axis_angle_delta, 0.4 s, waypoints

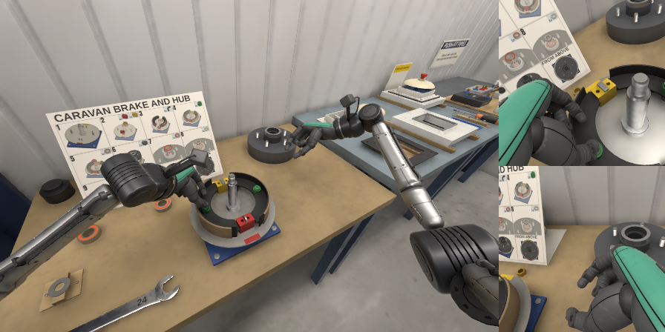R 612 -222 150, -21 68 -70, 96 29 0, 16, tips 15 25 124, 15 69 125, 6 43 74, -10 40 66, -21 39 60. L 485 49 115, 2 -37 -93, -100 -6 0, 15, tips 18 -26 124, 15 -69 126, 6 -44 74, -10 -40 66, -21 -39 60. Base. Head -8 32. Camera 146 -13 492, 76 -12 -64, -14 -99 2

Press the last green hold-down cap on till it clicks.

right position: 0.3 0.0 -0.2; rotation: 0.10 0.99 0.00 0.2; gripper: 1.7; thumb: 0.0 0.0 0.0; index: 0.0 0.0 0.0; middle: 0.0 0.0 0.0; ring: 0.0 0.0 0.0; little: 0.0 0.0 0.0
left position: 0.1 0.1 -1.7; rotation: 0.90 0.18 0.40 1.1; gripper: 2.1; thumb: -1.2 0.6 0.2; index: 0.0 0.0 0.0; middle: 0.0 0.1 0.0; ring: 0.0 0.0 0.0; little: 0.0 0.0 0.0
base: 0.0 0.0 0.0
